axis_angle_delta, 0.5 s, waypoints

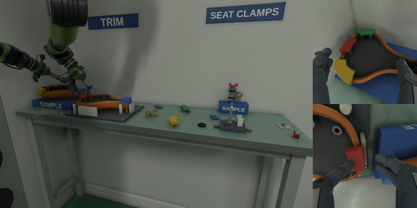R 477 91 89, 35 7 -93, 5 99 9, 44, tips 0 -31 145, 12 29 147, -12 29 147. L 508 303 146, 77 26 -58, 24 -96 -12, 126, tips 0 75 145, 12 -74 147, -12 -74 147. Base. Camera -316 -476 285, 94 21 -28, 21 -98 0

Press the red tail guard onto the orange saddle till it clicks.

right position: 0.0 -1.5 0.1; rotation: -0.91 0.40 0.04 1.7; gripper: 4.3; thumb: 0.0 0.1 0.1; index: 0.0 -0.1 0.0; middle: 0.0 -0.1 0.0
left position: 0.1 0.2 -0.1; rotation: -0.63 0.78 -0.01 0.1
base: 0.0 0.0 0.0
